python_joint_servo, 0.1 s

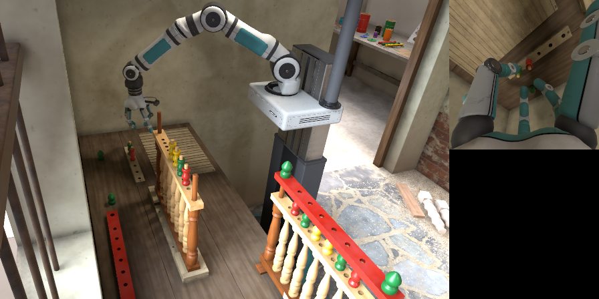R joints 22 54 78 1 51 -21, 636 -235 208, -5 3 -100, 100 -3 -5, 39, tips 0 -27 146, 113 -37 129, 16 22 146, -16 22 146, -109 -35 132. Torso joints 866. Base. Camera 890 1251 1004, -36 -77 -52, -92 38 7
arm.servo_j([0.391, 0.945, 1.359, 0.009, 0.896, -0.364])
arm.gripper.move(0.039)
arm.move_thumb(0.000, -0.027, 0.146)
arm.move_index(0.113, -0.037, 0.129)
arm.move_middle(0.016, 0.022, 0.146)
arm.move_ring(-0.016, 0.022, 0.146)
arm.move_little(-0.109, -0.035, 0.132)
torso.move(0.866)
base.move(0.000, 0.000, 0.000)

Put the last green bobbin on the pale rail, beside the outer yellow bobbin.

arm.servo_j([0.425, 1.077, 1.223, 0.006, 0.872, -0.412])
arm.move_index(0.113, -0.036, 0.129)
arm.move_middle(0.016, 0.023, 0.146)
arm.move_little(-0.112, -0.036, 0.129)
